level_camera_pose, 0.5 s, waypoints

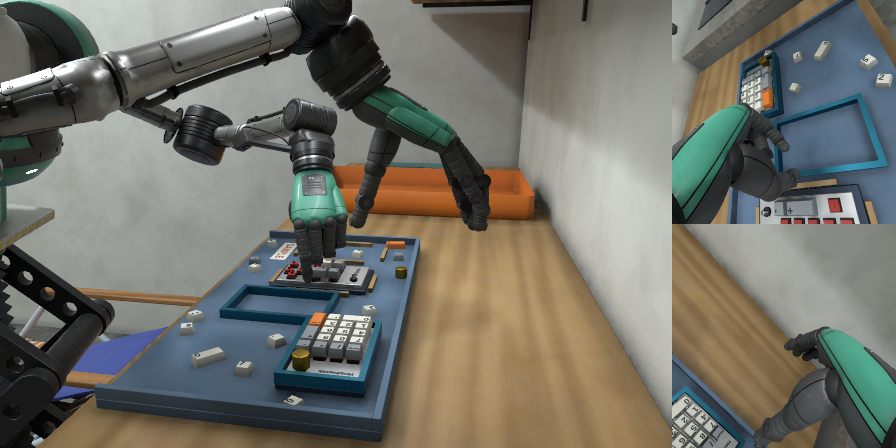R 81 151 579, 0 100 0, 100 0 5, 96, tips 15 -12 123, 21 106 124, 4 106 125, -13 107 122, -28 104 102. L -44 281 786, -1 100 8, -12 -9 99, 12, tips 15 -28 124, 15 -66 125, 6 -43 74, -10 -40 65, -22 -39 59. Base. Camera 347, 0 27 96, 100 1 0
R520538395500600500600500505096t500500500i500500500m500500500r500500500l500500500 L489570447499600508488491599012t500500500i500500500m500500500r500500500l500500500 B500500500

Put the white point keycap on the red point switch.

R520538395499600500600501505096 L482573417500600501447499585013t500501500i500499500m499500500r500500501
